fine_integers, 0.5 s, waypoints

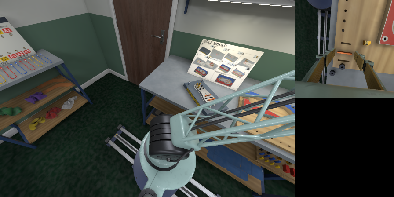R -668 -419 47, 0 0 -100, 0 -100 0, 86. Base. Camera 23 147 595, 36 -52 -77, -83 -56 0
-66774,-41859,4687,31392,-18,-22,8565,0,0,0

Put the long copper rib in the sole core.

-66777,-41859,4694,31390,-17,-28,5508,2,-3,1
